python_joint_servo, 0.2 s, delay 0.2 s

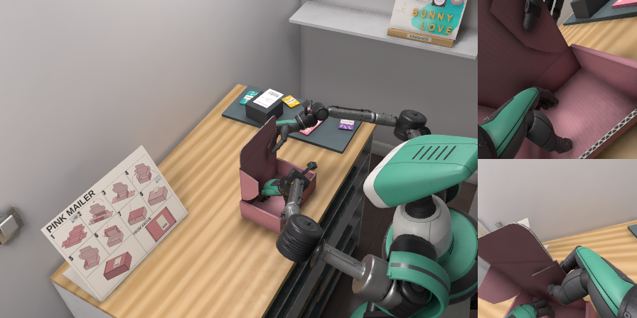R joints 51 73 -27 106 100 -39 51, 592 -241 1027, 19 86 -47, 98 -21 1, 6, tips 15 25 125, 20 46 124, 4 47 125, -13 47 121, -27 49 109. L joints 125 4 -115 91 75 -51 76, 529 -136 876, 0 -1 -100, -93 37 0, 76, tips 15 -2 124, 21 -93 126, 4 -93 124, -12 -93 121, -28 -95 107. Torso joints 174. Base. Camera 130 928 2173, 32 -65 -69, -92 -37 -8
right.servo_j([0.882, 1.281, -0.478, 1.853, 1.747, -0.681, 0.897])
right.gripper.move(0.006)
right.move_thumb(0.015, 0.025, 0.125)
right.move_index(0.020, 0.046, 0.124)
right.move_middle(0.004, 0.047, 0.125)
right.move_ring(-0.013, 0.047, 0.121)
right.move_little(-0.027, 0.049, 0.109)
left.servo_j([2.176, 0.062, -2.013, 1.585, 1.305, -0.899, 1.334])
left.gripper.move(0.076)
left.move_thumb(0.015, -0.002, 0.124)
left.move_index(0.021, -0.093, 0.126)
left.move_middle(0.004, -0.093, 0.124)
left.move_ring(-0.012, -0.093, 0.121)
left.move_little(-0.028, -0.095, 0.107)
torso.move(0.174)
base.move(0.000, 0.000, 0.000)

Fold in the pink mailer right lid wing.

right.servo_j([0.863, 1.300, -0.464, 1.850, 1.779, -0.679, 0.873])
right.gripper.move(0.017)
right.move_thumb(0.015, 0.021, 0.124)
right.move_index(0.019, 0.058, 0.125)
right.move_middle(0.004, 0.056, 0.125)
right.move_ring(-0.013, 0.056, 0.121)
right.move_little(-0.027, 0.059, 0.109)
left.servo_j([2.151, 0.050, -2.032, 1.576, 1.300, -0.889, 1.332])
left.move_thumb(0.015, -0.002, 0.125)
left.move_index(0.021, -0.092, 0.126)
left.move_middle(0.004, -0.093, 0.125)
torso.move(0.173)
